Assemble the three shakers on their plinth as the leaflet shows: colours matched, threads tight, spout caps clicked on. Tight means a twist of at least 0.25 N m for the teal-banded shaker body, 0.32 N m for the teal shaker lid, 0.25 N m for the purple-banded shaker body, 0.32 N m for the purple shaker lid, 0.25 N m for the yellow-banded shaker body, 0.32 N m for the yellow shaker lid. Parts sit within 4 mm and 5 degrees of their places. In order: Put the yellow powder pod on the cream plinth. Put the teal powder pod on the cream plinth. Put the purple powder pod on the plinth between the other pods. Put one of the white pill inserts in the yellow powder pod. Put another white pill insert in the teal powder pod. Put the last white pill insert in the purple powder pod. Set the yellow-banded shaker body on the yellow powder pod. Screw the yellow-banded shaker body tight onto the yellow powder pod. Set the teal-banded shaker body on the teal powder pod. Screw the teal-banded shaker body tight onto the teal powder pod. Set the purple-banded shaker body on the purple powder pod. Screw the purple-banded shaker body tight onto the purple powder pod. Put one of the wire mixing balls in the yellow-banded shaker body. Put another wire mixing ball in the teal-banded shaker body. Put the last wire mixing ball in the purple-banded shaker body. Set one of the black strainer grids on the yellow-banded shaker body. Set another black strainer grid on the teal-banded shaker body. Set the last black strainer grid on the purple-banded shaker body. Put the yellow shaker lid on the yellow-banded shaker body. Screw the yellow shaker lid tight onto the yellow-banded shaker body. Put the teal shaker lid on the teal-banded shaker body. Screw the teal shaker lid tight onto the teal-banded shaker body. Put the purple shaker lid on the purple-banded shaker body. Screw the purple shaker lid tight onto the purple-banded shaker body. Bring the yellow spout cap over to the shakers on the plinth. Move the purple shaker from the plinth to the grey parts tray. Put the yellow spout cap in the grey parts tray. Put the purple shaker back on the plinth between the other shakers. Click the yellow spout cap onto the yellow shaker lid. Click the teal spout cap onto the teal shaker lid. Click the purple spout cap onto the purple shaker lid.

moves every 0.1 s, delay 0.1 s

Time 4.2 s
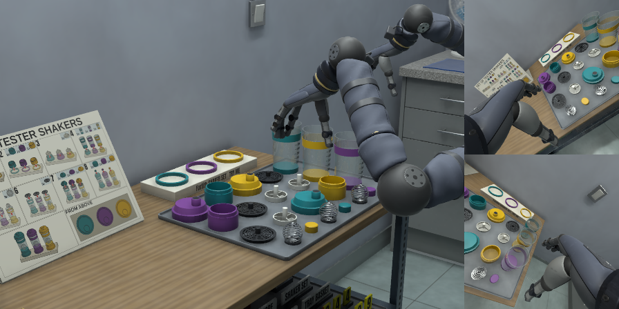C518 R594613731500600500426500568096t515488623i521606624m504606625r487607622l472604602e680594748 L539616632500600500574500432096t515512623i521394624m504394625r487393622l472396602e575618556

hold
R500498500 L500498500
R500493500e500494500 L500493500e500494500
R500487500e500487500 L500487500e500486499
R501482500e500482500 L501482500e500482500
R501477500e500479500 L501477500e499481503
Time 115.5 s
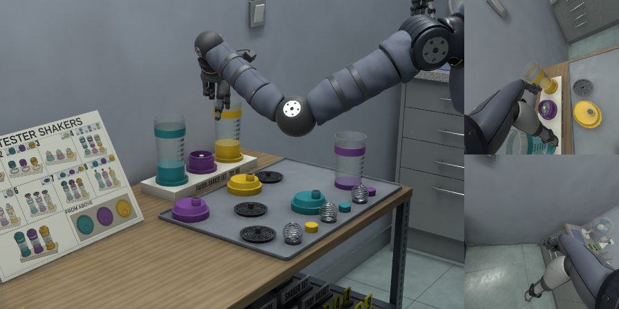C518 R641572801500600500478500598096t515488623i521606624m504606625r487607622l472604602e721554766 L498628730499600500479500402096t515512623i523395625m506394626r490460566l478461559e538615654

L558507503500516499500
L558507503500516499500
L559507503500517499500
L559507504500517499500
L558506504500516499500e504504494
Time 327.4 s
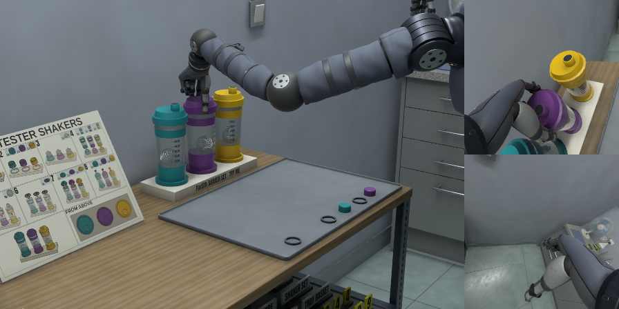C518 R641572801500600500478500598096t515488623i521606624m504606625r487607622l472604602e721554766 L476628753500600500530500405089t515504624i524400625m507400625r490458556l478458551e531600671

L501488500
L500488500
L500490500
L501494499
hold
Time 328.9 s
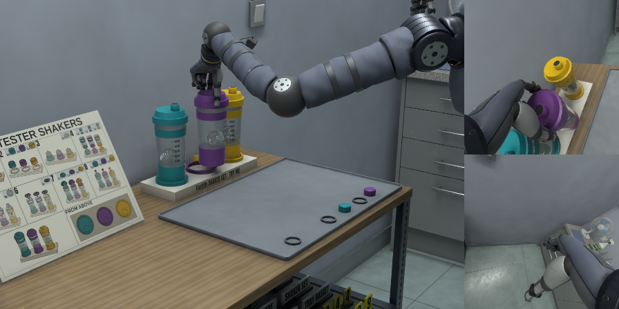C518 R641572801500600500478500598096t515488623i521606624m504606625r487607622l472604602e721554766 L488623744499600501530501405089t515504624i524400625m507400625r490458556l478458551e531601655

L534499475
L535499477500501499500
L537500485499502499500
L539500495499502499500
L540501506499503499500
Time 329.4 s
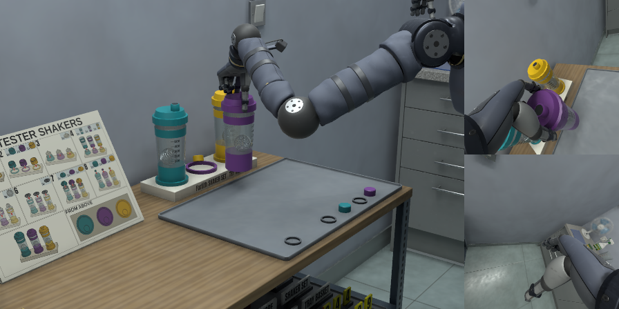C518 R641572801500600500478500598096t515488623i521606624m504606625r487607622l472604602e721554766 L510623735500600501528501404089t515504624i524400625m507400625r490458556l478458551e537610644

L540502513500504499500
L539502515500504500500
L539502515500504500500
L539501515500503500500
L539501515500503499500
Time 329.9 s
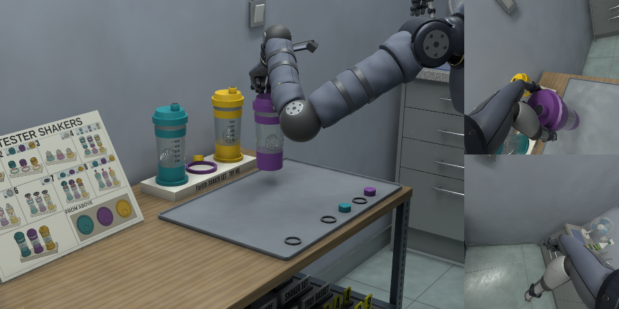C518 R641572801500600500478500598096t515488623i521606624m504606625r487607622l472604602e721553766 L529625742499600500522500402089t515504624i524400625m507400625r490458556l478458551e536611647

L539501515500504499500
L539502515500504500500
L539502515501504500500
L538504514501504499500
L531509511500503499500
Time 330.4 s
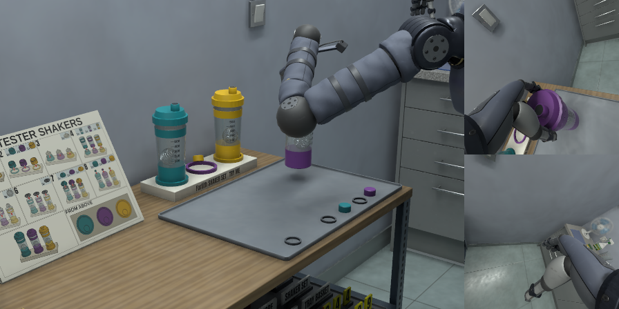C518 R641572801500600500478500598096t515488623i521606624m504606625r487607622l472604602e721553766 L550626751500600500514500401089t515504624i524400625m507400625r490458556l478458551e536612656

L522515508500502500500
L511516504
L503514501
L500511499
L500507499
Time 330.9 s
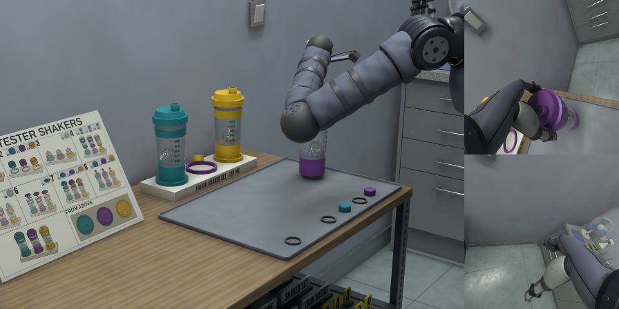C518 R641572801500600500478500598096t515488623i521606624m504606625r487607622l472604602e721553766 L556635753500600500513500401089t515504624i524400625m507400625r490458556l478458551e538616657

L500504500
L500503500
L500502500
L500501500t501476501r500499500
hold
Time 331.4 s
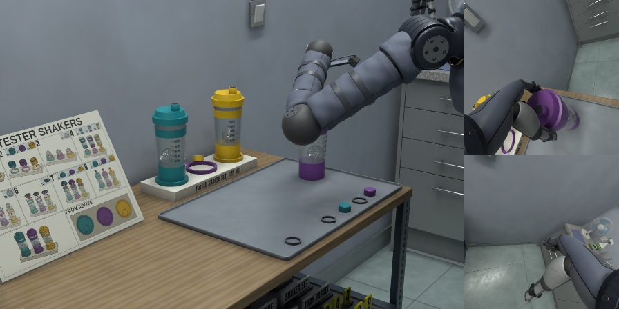C518 R641572801500600500478500598096t515488623i521606624m504606625r487607622l472604602e721554766 L556636753500600500513500401089t515504624i524400625m507400625r490457556l478458551e539616656

hold
L500500500
hold
L500501499
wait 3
Lt500488502i499507502m500506501
Lt500499500i500500501m500500501
L500500500t500501500i500499500m500499500
L500499500t500502500i500498500m500498500
L499494500t500503500i500497500m500497500
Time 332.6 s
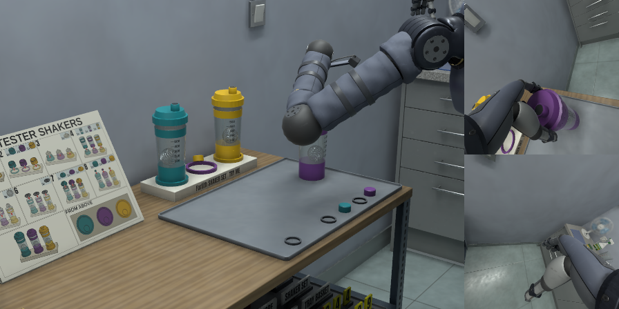C518 R641572801500600500478500598096t515488623i521606624m504606625r487607622l472604602e721554766 L556636753500600500513500401093t515506624i524398625m507399625r490457556l478458551e539616656

L500487500t500507499i500495499m500495500r500501502l500501501
L500479500t500505499i499498499r500502504l500501504
L500475500r500501503l500501503
L500474500r500501506l501501505
L501477500i500498499
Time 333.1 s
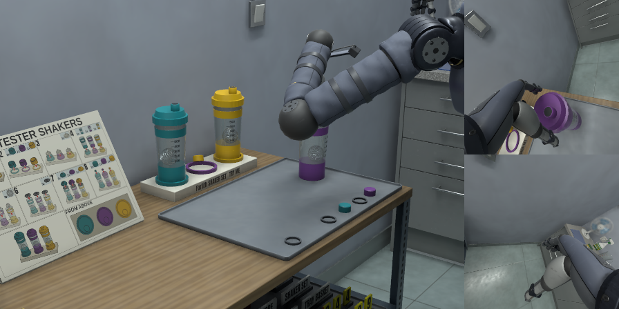C518 R641572801500600500478500598096t515488623i521606624m504606625r487607622l472604602e721554766 L556627753500600500513500401096t515513623i523397625m507394625r490459560l478460554e536612660

L500482500r500501505l501501504
L500487500r500500502
L500493499r500500502
Ll500500501
L500500500
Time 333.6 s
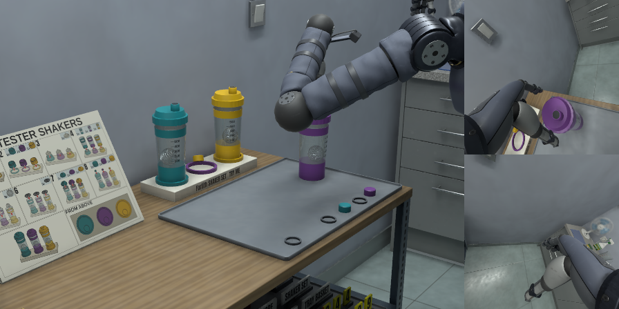C518 R641572801500600500478500598096t515488623i521606624m504606625r487607622l472604602e721554766 L556619752500600500513500401096t515513623i523398626m507394625r490460566l479461559e535610662

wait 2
Li499496498m499507500
Li497496498m498530495
Li494496498m498554475
Li494496498m500551459
Lm503530457
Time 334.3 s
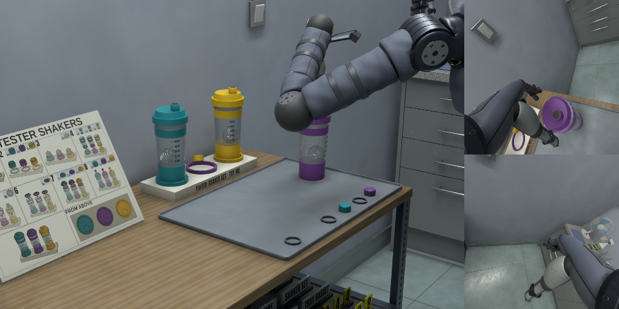C518 R641572801500600500478500598096t515488623i521606624m504606625r487607622l472604602e721554766 L556620753500600500513500401079t515513623i519399625m503438611r490460566l478461560e535610662

Li498496498
hold
Lm500500496
Lt500497501i499500500m500500498
L496500498500497498500t500486501i500508500
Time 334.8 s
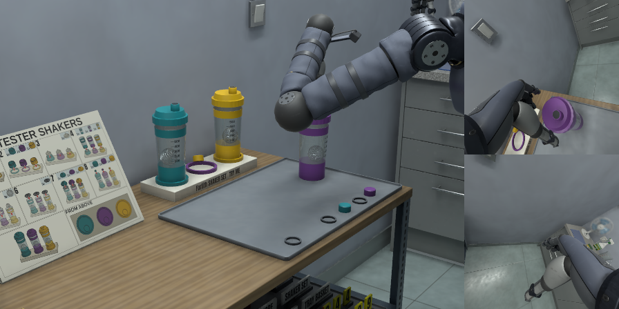C518 R641572801500600500478500598096t515488623i521606624m504606625r487607622l472604602e721554766 L556620753500600500513500401069t515512623i515399625m506456574r490460566l478461560e535610662

L490500495500493496500t500484501i500511500
L482501490500488494500t500487500i500511499
L474503485500483493500t500488500i500510500
L469504482501479491500t500487500i500513500
L466504480502477490500t500496500i500504500e511514479
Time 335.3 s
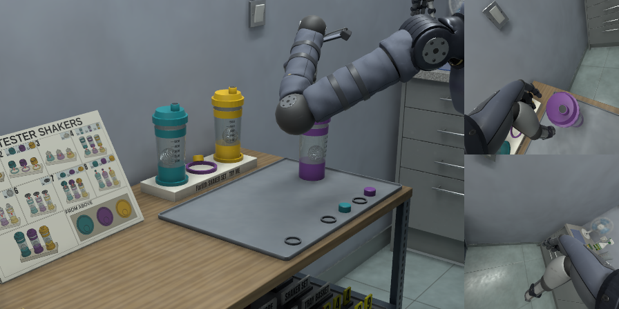C518 R641572801500600500478500598096t515488623i521606624m504606625r487607622l472604602e721554766 L547620748510599502534498406042t515492624i515415625m506456574r490460566l478461560e536612654

L465505479502477490500t500492500i500507500m500500498r500500498l500500499
L465506479503477490500t500497500m500500501r500501500l501500500
L465508482504476491500m500500501r500500501
L465512486505476491500m500500501r500500501
L466519493506476491500t500493499i500508499m500500499r500499499l500500499
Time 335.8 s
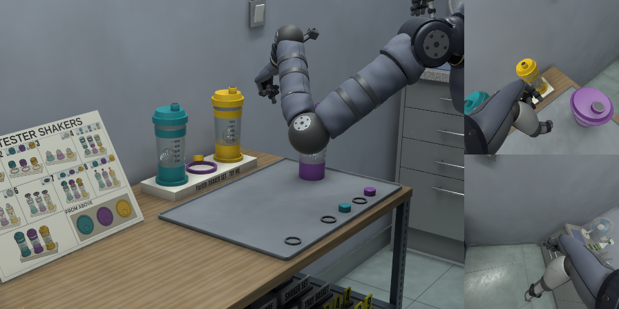C518 R641572801500600500478500598096t515488623i521606624m504606625r487607622l472604602e721553766 L526625737526595519573493432029t515484624i515424626m506456574r490460566l479461560e545622645

L467526500507476492500t500501500i500501500m499500500r500500499l499500500
L467531505508476493500t499500500i500498500m499500500r500500501l500500501
L468532507509476493500t500502500m500500501r500500501l500500501
L468532507510476494500
L468532508510476495500
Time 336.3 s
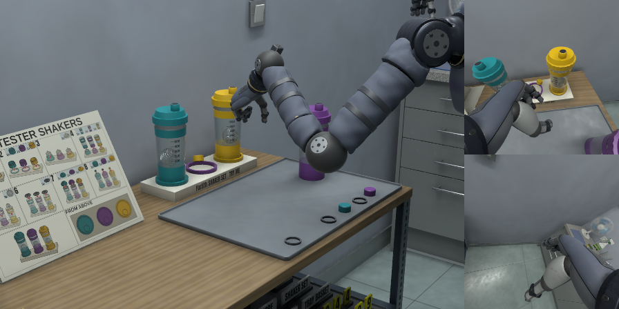C518 R641572801500600500478500598096t515488623i521606624m504606625r487607622l472604602e721553766 L510638739527586543593488465028t515483624i515424625m506456574r490460566l479461560e555633647

L467531513509479497500
L466530520506484498500
L468525524504491499500
L471519524
L478513520500499501500
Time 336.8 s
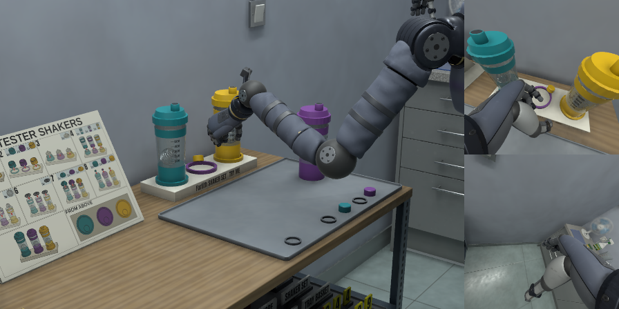C518 R641572801500600500478500598096t515488623i521606624m504606625r487607622l472604602e721553766 L492654748517579559598485491028t515483624i515423625m506456575r490460566l478461560e558636660

L484509516
L491505510
L497501505
hold
hold
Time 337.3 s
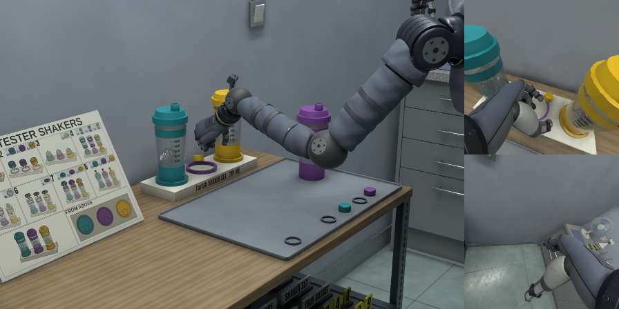C518 R641572801500600500478500598096t515488623i521606624m504606625r487607622l472604602e721553766 L485658754516579559599486492028t515483624i515423625m506456575r490460566l478461560e555634665

hold
hold
hold
L500499500
hold
L500499500
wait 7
L498501502
L495503504
L492505507
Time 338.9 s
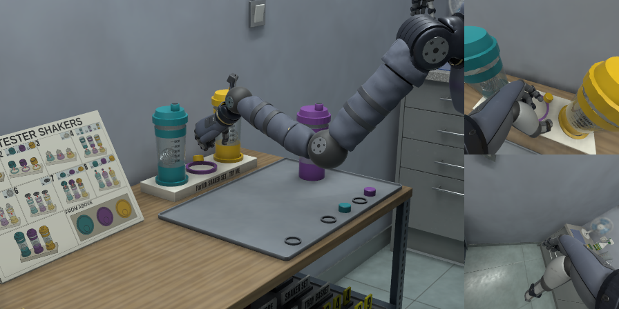C518 R641572801500600500478500598096t515488623i521606624m504606625r487607622l472604602e721553766 L484658755516579559599486492028t515483624i515423625m506456575r490460566l478461560e555633666

L491507509
L489507510
L488508510
L488508511500500501500
L488508511
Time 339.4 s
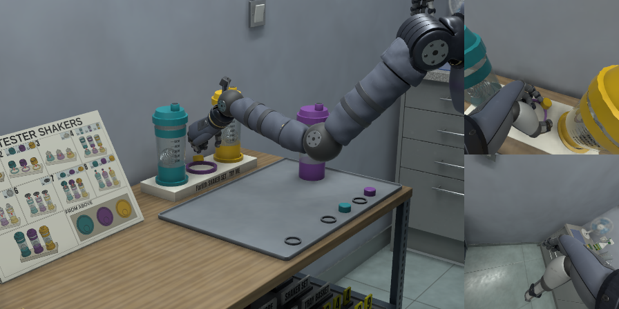C518 R641572801500600500478500598096t515488623i521606624m504606625r487607622l472604602e721553766 L478662761516579559599486492028t515483624i515423625m506456575r490460566l478461560e552630674

L489506509
L491505507
L493504506
L495503504
L498501502
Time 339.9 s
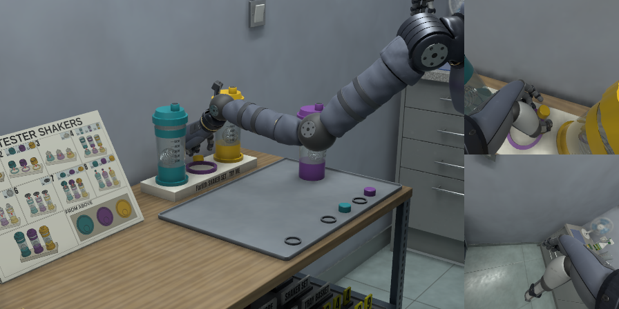C518 R641572801500600500478500598096t515488623i521606624m504606625r487607622l472604602e721553766 L473665765516579559599486492028t515483624i515423625m506456575r490460566l478461560e550626680

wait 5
L500500500
hold
hold
L499504499
L499508499
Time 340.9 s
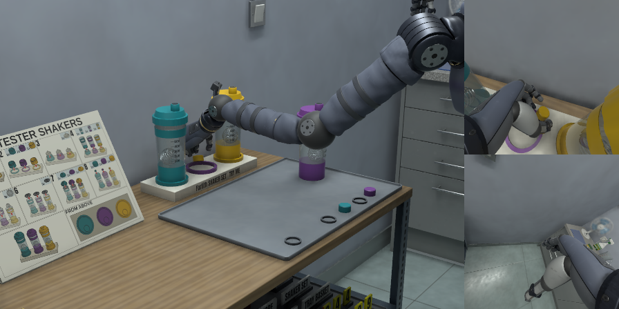C518 R641572801500600500478500598096t515488623i521606624m504606625r487607622l472604602e721553766 L473665765516579559599486492028t515483624i515423625m506456575r490460566l478461560e550626680

L500510500
L500509500
L500508500
L500507500t500496500i500504500
L501505500t500489500i500511500
